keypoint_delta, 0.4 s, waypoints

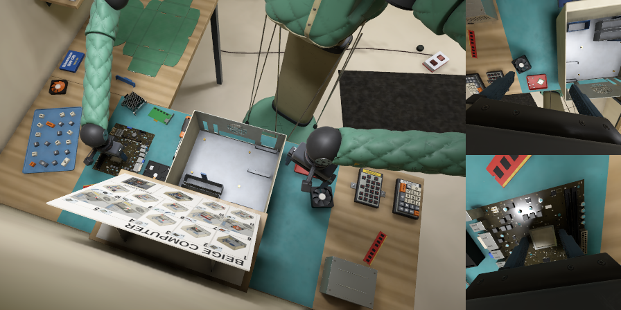R -490 1123 432, 0 100 0, -95 0 31, 62. L 207 830 263, 0 100 0, -80 0 60, 110. Base. Camera 1138, -1 93 36, 100 1 0

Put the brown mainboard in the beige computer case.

R499500500476500507525500492 L500500500 B500500500
